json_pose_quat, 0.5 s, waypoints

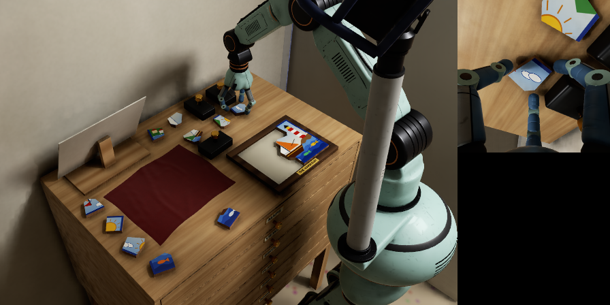R 561 -40 25, -1 0 -100, 100 1 -1, 63, tips 0 -40 146, 34 19 147, -34 20 146. Base. Camera -338 895 1027, 52 -51 -69, -70 -71 0
{"arm": {"position": [0.561, -0.040, 0.025], "rotation": [0.004, -0.705, -0.709, 0.003], "gripper": 0.063, "thumb": [0.000, -0.040, 0.146], "index": [0.034, 0.019, 0.147], "middle": [-0.034, 0.020, 0.146]}, "base": [0.000, 0.000, 0.000]}

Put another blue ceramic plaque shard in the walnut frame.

{"arm": {"position": [0.561, -0.041, 0.018], "gripper": 0.058, "thumb": [0.000, -0.034, 0.146], "index": [0.029, 0.016, 0.147], "middle": [-0.029, 0.017, 0.146]}}
